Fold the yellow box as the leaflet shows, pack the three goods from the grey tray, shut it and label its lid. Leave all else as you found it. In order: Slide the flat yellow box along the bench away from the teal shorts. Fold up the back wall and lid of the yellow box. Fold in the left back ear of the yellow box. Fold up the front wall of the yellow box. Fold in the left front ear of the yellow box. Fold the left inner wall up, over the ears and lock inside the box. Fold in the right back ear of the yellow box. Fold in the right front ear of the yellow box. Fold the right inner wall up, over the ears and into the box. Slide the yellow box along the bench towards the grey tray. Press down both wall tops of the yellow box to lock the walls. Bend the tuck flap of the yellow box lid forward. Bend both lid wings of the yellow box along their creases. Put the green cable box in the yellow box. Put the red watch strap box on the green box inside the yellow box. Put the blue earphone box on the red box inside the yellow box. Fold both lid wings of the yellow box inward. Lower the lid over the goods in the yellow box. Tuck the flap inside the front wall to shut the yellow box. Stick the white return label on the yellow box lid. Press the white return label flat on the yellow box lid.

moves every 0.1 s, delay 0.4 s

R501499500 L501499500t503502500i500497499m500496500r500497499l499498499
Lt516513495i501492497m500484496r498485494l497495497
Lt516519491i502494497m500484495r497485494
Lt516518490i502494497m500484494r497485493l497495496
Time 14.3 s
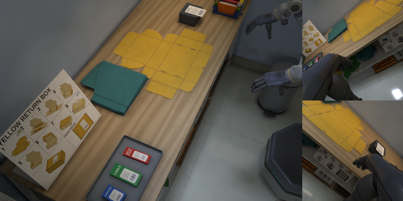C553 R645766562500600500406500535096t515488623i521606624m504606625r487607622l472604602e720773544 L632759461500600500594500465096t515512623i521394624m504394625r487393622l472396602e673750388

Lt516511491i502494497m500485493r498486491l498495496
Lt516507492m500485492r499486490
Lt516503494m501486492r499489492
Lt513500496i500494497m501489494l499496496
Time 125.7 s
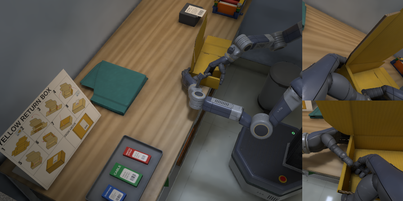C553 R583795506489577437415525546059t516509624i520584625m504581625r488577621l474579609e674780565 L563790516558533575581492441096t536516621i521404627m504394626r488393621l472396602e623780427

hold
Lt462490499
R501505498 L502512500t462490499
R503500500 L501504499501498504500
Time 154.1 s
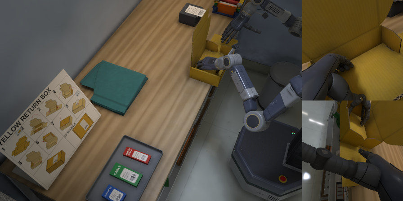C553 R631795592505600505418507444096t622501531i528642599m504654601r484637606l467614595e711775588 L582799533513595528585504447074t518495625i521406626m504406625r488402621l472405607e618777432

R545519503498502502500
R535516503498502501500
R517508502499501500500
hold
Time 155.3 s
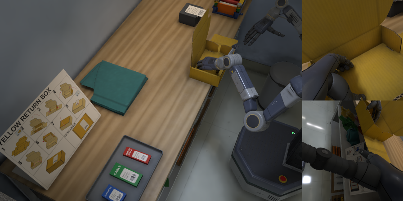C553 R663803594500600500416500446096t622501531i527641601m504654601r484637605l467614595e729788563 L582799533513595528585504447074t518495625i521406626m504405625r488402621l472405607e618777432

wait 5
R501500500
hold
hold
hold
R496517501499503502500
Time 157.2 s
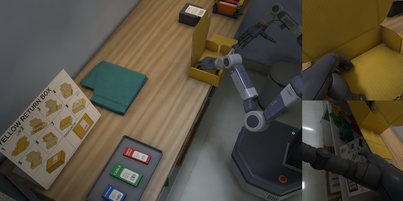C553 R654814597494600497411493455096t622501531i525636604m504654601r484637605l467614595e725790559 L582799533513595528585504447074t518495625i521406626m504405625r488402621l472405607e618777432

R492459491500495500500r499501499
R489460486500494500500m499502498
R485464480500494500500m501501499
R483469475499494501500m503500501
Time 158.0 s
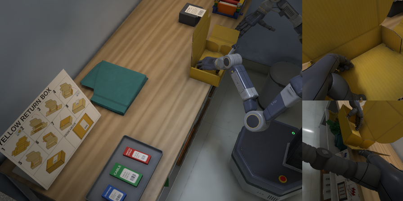C553 R644789592493600497413492451096t622501531i525636604m503652603r483637605l467614595e723782578 L582799533513595528585504447074t518495625i521406626m504405625r488402621l472405607e618777432

R470497497501487500500m501509489
R470497498502486498500m495509488
R470499499502486498500m491507490
R470502499502486498500m488502495
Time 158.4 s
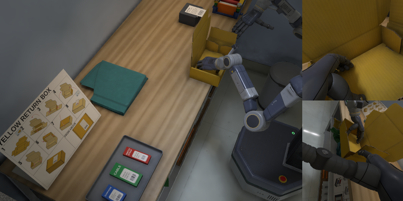C553 R636780581493600496418492443096t622501531i525636604m506650606r483638605l467614595e716776587 L582799533513595528585504447074t518495625i521406626m504405625r488402621l472405607e618777432

R471506499503485498500m489497502
R472509499504486498500m494491510
R476514497505489498500m502491512
R483517496505493498500m510494509
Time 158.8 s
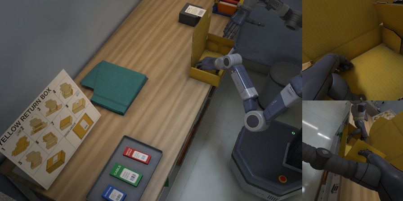C553 R621779580497600496434495425096t622501531i525636604m505659595r483638605l467614595e703768595 L582799533512595528585504447074t518495625i521406626m504405625r488402621l472405607e618777432

R491512497504497498500m513495507
R498505499i500499502m513495507r500500499e498496502
Ri500496505m512495505r499503496
Ri500495505m506497503r499504495
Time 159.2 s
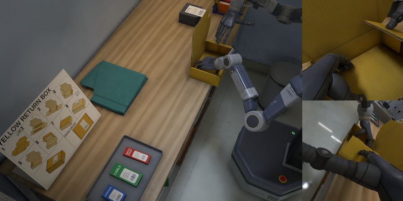C553 R609782579500600500451500413096t622501531i525636604m497655598r483638605l467614595e689760598 L582799533513595528585504447074t518495625i521406626m504405625r488402621l472405607e618777432

Rm498500501r499501499
Ri500498501m488503496r500498502
Ri501502498m487505494
Ri501505495m487504494r501498502
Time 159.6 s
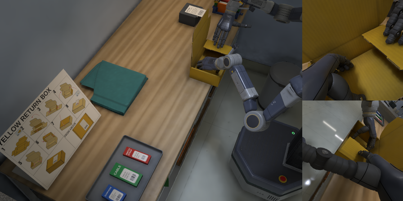C553 R607785579501600503453503412096t622501531i525636605m511651604r484638604l467614595e687759598 L582799533513595528585504447074t518495625i521406626m504405625r488402621l472405607e618777432

Ri501504495m496502497
Ri501503496m502499500r500499501
Ri501501499m506499502r500498503
Ri500499502m505499502r500496504
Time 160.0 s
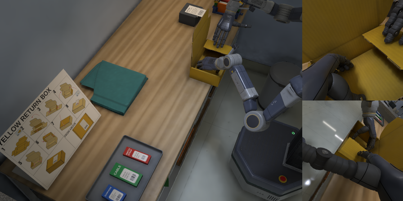C553 R607785579501600503453503412096t622501531i525635606m504653603r483638604l467614595e687759598 L582799533513595528585504447074t518495625i521406626m504405625r488402621l472405607e618777432

R498503498500499500500t493491527i496467521m503463523r504463518l505487509
R492511492498498501500t474484557i495455524m501447525
R488517486498498500500t446484575i495461518
R489521486500499499500t418495566i496474508
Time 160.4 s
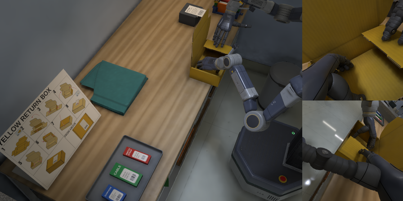C553 R607785579501600503453504412096t622501531i526639601m501654600r483639604l467614595e687759598 L582799533513595528585504447074t518495625i521406626m504405625r488402621l472405607e618777432

R490521487t415507541i497489504m500494502r501497501l501498501
R491518485m500502500l501498501
R493514486i500499501l501499501
R496507492t493507500i500499500l501501500
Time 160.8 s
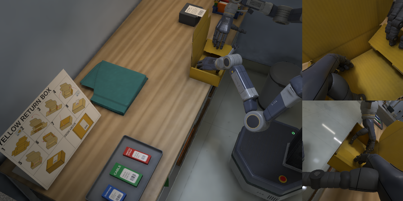C553 R604788574499600500455499410096t600486583i524608622m504612624r486608620l471602603e685761596 L582799532513595528585504447074t519494625i521406626m505405625r488402621l472405607e618777432

Rt499505500
Rt500504500l500498501
Rt500505500l500497502
Rt500505500
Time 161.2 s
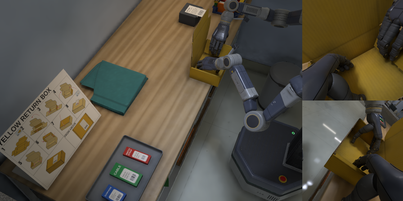C553 R600796569500600500455500411095t516492624i521599625m504606625r487604621l472600605e682764592 L582799533513595528585504447074t519495625i521406626m505405625r488402621l472405607e618777432

Rt500505500l500497501
Rt500512500i500501501m500487501r500490501l500493503
Rt500526500m499484501r500484502l495494503
Rt498526500m499485501r497484502l497485504
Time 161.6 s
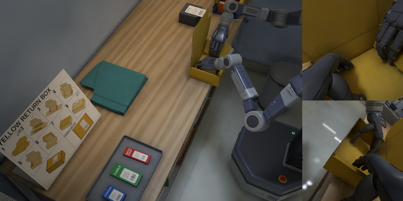C553 R600796568500600500455500411090t515498624i521599625m504606625r487605621l472599605e682764592 L582799533513595528585504447074t519495625i521406626m505405625r488402621l472405607e618777432

Rt499525499i500497500m499484499r497484501l498485504
Rt501523497i501484503m498484499r496484500l499485503
Rt503521496i503484503m498484498r497484499l500485501
Ri503484502m499485497r498484498l501485501
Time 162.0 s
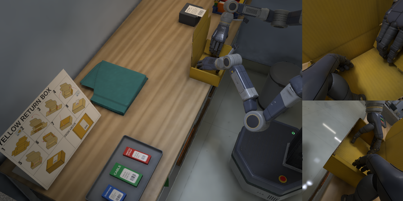C553 R600796568500600500455500411074t515511625i521601626m504598626r487596622l471591609e682764592 L582799533513595528585504447074t519495625i521406626m505405625r488402621l472405607e618777432

Rt502510497i501484500m501485496r501485497l501485500
Rt503517493i499484499m503486495r504486496l502486499
Rt504521491i498484498m503486495r505487496l501487499
Rt504525489i498484497m503487495r504490497l500492499
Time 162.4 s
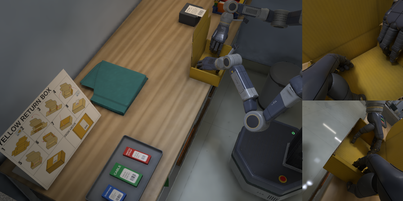C553 R600796568500600500456500410029t515541623i522589628m502580625r483579623l468574613e682764592 L582799533513595528585504447074t519495625i521406626m505405625r488402621l472405607e618777432

Rt504528487i499484496m502488496r502494499
Rt504527486i499485495m501490498r501496499l500495500
hold
hold
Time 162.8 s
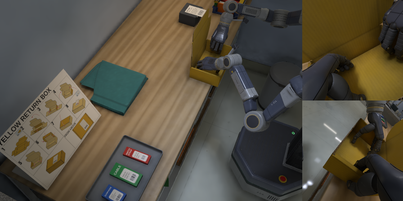C553 R600796568500600501456501410011t517542623i523570628m504567622r484567621l469564613e682763592 L582799533513595528585504447074t518495625i521406626m505405625r488402621l472405607e618777432

R500499499t500507496i498485495l500494499
Rt500511494l500493499
Rt500515491r501495498l500493499
Rt501521488r501494498l501494499
Rt502527484i499487495r502493497l501493499
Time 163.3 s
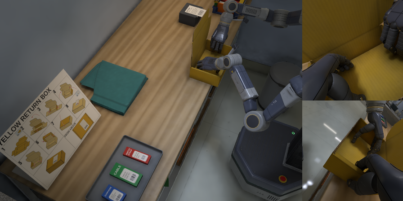C553 R600796568500600501456501410004t517544623i522563626m505563622r486563620l468562613e682763592 L582799533513595528585504447074t518495625i521406626m505405625r488402621l472405607e618777432

Rt502531482r502492497 L504510499t497501500i500505500m499504501r499512501l500508502
R500498501500496500500 L503492499499498498500t497489500i500511500m499507500
R500498501500491500500t504530483 L502470498499496498500t498475498i500518500m500511500
R500498500500488501500i499485495r501495498l500496499 L500453498500496500500t501462494i500521499m500513499e478482507
R501498499500487501500t501527485i499482494l500498500 L500452496t502466490i500521496m500515498r500507500l499503499e476478506
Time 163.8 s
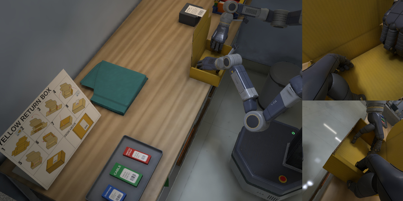C553 R600796567500600501456501410004t516542622i521560626m505561621r486560619l468559613e682764592 L582799533513595528585504447074t518495625i521406626m505405625r488402621l472405607e618777432

R501498498500487500500t499526485r501497498 L500462494499501501500t499512501i500498500m500504501r500505500l499498499e481481503
R501499499500487500500t497525485r501496498 L501473493498506502500m500500501r500505500l500503499
R501500499500492500500t496525485m500495498r501492496 L501485493497508503500l499499499
Ll500501499
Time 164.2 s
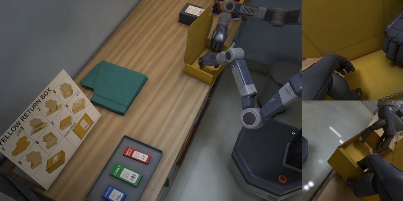C553 R599796568500600500465500406003t519544621i521564626m505560621r488557618l469553612e679761592 L582791532513595528587503450048t516480625i521420626m504414625r487414622l473416611e613773434

Rt500524486 Ll500500499
Rt499525485 L501499499
Rt498525485 L501499496499504501500
R501499500t496525485r500495497 L500499493497510503500
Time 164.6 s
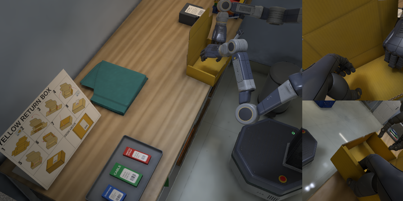C553 R599796568499600500484500401002t519545621i519564627m505560621r489553616l470550611e675759592 L582776529511596524583504445046t515482625i521422626m504421625r487420622l473418610e607766434

R502499500t495525485 L500498490496514504500
L500498489496515504500
R502499499 L501499489496515504500
L501499489495516505500
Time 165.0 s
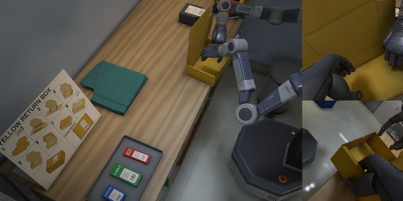C553 R599796567500600500484500401002t519545621i519564626m505559621r489552616l470550611e675758592 L582775528511597523582504442049t515485625i521421626m504420625r487420622l473418609e607766433

L501498488495517505500
L501499488495517505500e496491489
L501499488496517505500
L501499488496516504500
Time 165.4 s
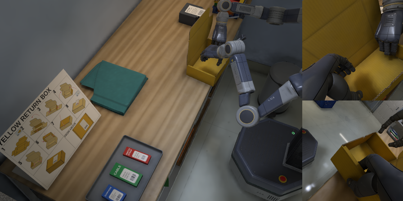C553 R600795567500600500484500401002t519545621i519564626m505559621r489552616l470550611e675759592 L582775524509599514567504425049t515485625i521421626m504420625r487420622l473418609e606764429

L501499488496516503500
L499499487497517502500
L499499487498518499500
L498500487499518498500
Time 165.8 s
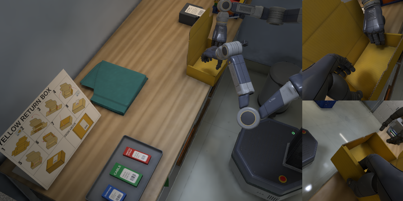C553 R600795567500600500484500401002t519545621i519564626m505559621r489552616l470550611e675759592 L581775518504600505544503410049t515485625i521421626m504420625r487420622l473418609e605761424

L497500488500518497500
L497500488500518497500
L498499488500518497500e496493499
L498499488500518497500e495492500
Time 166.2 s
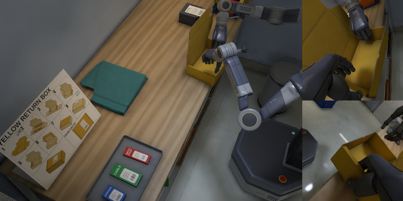C553 R600795567500600500484500401002t519545621i519564626m505559621r489552616l470550611e675759592 L581774513502600500519499402049t515485625i521421626m504420625r487420622l473418609e604758422

L498500488500517497500e495493503
L498500488500517497500e494493505
L498499492500512498500
L500499497500505500500
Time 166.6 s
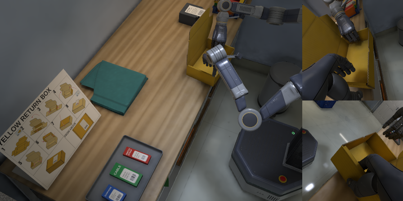C553 R600795567500600500484500401002t519545621i519564626m505559621r489552616l470550611e675759592 L580775508506600499495499400049t515485625i521421626m504420625r487420622l473418609e603756421

hold
R501499500
hold
B501504500
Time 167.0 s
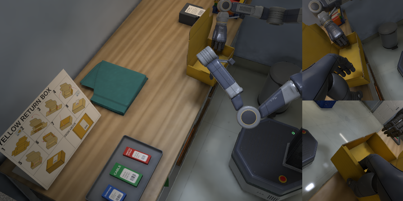C553 R600795567500600500484500401002t519545621i519564626m505559621r489552616l470550611e675759592 L578774503510599497468500405049t515485625i521421626m504420625r487420622l473418609e601754422

B503513500
B505525500
B507537500
B510547500
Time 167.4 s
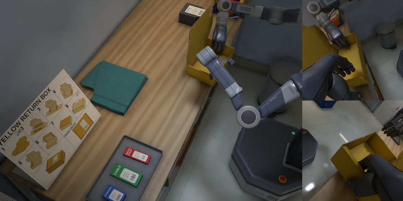C553 R600795567500600500484500401002t519545621i519564626m505560621r489552616l470550611e675759592 L579774502510599497468500405049t515485625i521421626m504420625r487420622l473418609e601753422

L499500496 B512554499
B512558499
B512561500
B513561500
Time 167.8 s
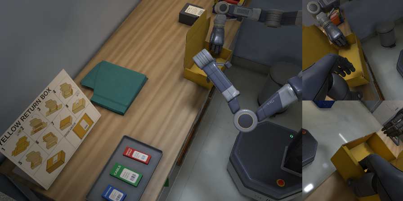C553 R594795560499600499484499401002t519545621i519564626m505560621r489552616l470550611e669759584 L573774495509599496468500405049t515485625i521421626m504420625r487420622l473418609e595754414

B513559499
B512555499
B510549500
B508540500
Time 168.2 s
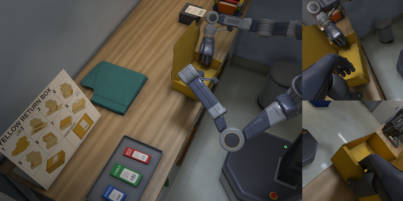C553 R578795539500600500484500401002t519545621i519564626m505560621r489552616l470550611e653759563 L556775474510599497468500405049t515485625i521421626m504420625r487420622l473418609e579754393

R503499501500500500500 B506530500
B504519500
hold
hold
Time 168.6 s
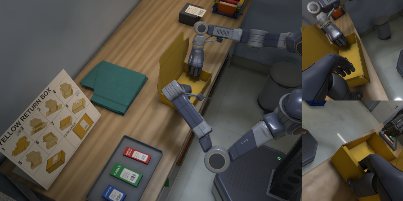C553 R562795519500600500484500401002t519545621i519564626m505560621r489552616l470550611e637759544 L540775454510599497467500405049t515485625i521421626m504420625r487420622l473418609e563754373

hold
hold
hold
hold
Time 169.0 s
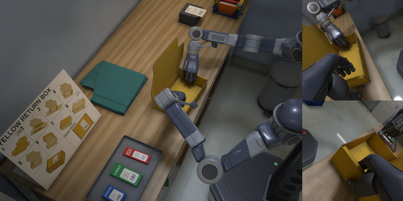C553 R556795511500600500484500401002t519545621i519564626m505560621r489552616l470550611e632759536 L534775446510599497467500405049t515485625i521421626m504420625r487420622l473418609e557754366

hold
hold
hold
R501500505500497500500 L508499503500497500500
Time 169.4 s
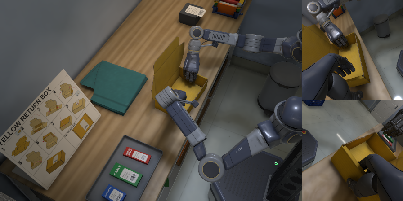C553 R557795512500600500484500401002t519545621i519564626m505559621r489552616l470550611e632759536 L535774447510599497467500405049t515485625i521421626m504420625r487420622l473418609e557754366

R500500509500493500500 L515499505500493500500
R499499511500492500500 L517500506500492500500
R500499510501493500500 L516500505500493500500
R500502506501496500500 L511499503500496500500
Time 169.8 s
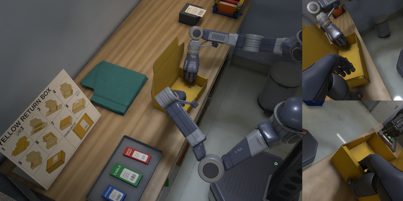C553 R557795512500600500484500401002t519545621i519564626m505560621r489552616l470550611e632759536 L535774447510599497467500405049t515485625i521421626m504420625r487420622l473418609e557754366

R501506502
R501508500
R501508500
hold
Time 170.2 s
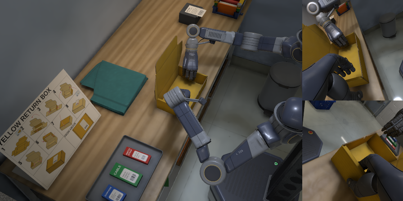C553 R556795516500600500494500400002t519545621i519565627m505559621r489552616l470550611e628755536 L541775449510599498478500403049t515485625i521421626m504420625r487420622l473418609e560757365

hold
hold
hold
hold
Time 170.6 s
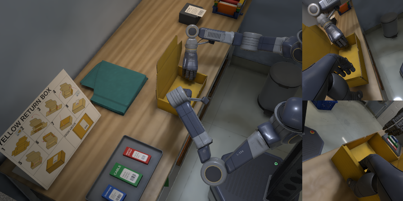C553 R556797517500600499496499400002t519545621i519564626m505559621r489552615l470550611e628755536 L542774449510599498479500402049t515485625i521421626m504420625r487420622l473418609e560757365

L500500501
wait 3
Rt500513494i500490497m500498499r500498499 Lt500495500i500506500m500505500r500505500l500507500
Rt500501500i500499500m500499500r500499500l500501500
Rt500499500i500502500m500502500r500502500l500502500 Lt500495500i500506500m500505500r500505500l500507500
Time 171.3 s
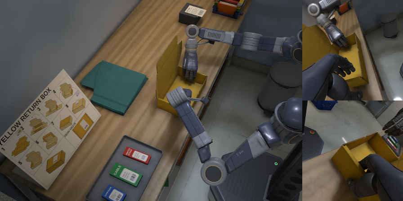C553 R556797517500600499496499400002t519545621i519564626m505559621r489552615l470550611e628755536 L542774450510599498479500402049t515485625i521421626m504420625r487420622l473418609e560757365

Rt499497500i500503500m500503501r500503500l500504501 Lt500495500i500504500m500505500r500506500l500504500
R502505500500500500500t499497500i500504500m500504501r500504500l498507501 L500499500t500497499i500504499m500501499
R502501499t498487501i500506499m500509502r500510503l499513501 Lt501485497i500509498m500504499
Rt497482502i502506499m500512503r499513505l500520500 Lt500496499i500503499m500501499
Rt497485502i501503499m499509503r499512505l499518499 Lt501489498i500506499m500504500
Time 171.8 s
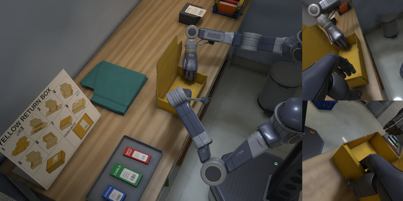C553 R556798517500600500496500400005t520543622i519566627m505561621r489553615l472549611e628755536 L542775450510599498479500402039t515481625i521427626m504426625r487425622l472425609e560757365

Rt497491502i502499500m499503502r499508503l499513498 Lt499506502i500495501m500501501
Rm499498501l501506497 Lt499506501
Ri501498500r500502501l501504498
Rl501502499 Lt500503500
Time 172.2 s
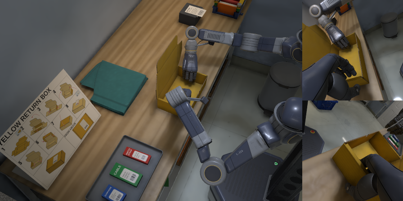C553 R556799517500600500496500400027t518529623i519572626m505571624r488564619l472563613e628756536 L542774450510599498479500402024t516471623i521434624m504429624r487429622l472427609e560757365

Rr500501500
Rl500500499
R502494497500504500500
R505485493500512500500
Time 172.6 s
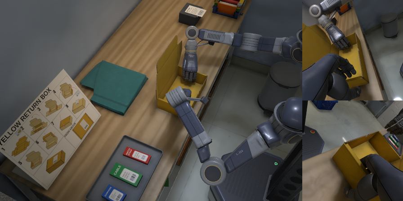C553 R556799517500600500496500400032t515524624i521570626m504571625r488570622l473573610e628756536 L542774450510599498479500402032t515477624i521430625m504430626r487429622l472427609e560757365

R506478491500516500500
R505474492500517500500
R504472495500516500500e510499507 L498501500500502500500
R502469498500514500500e506493508 L491505502500505500500
R504472505499512497500 L486507503500507500500
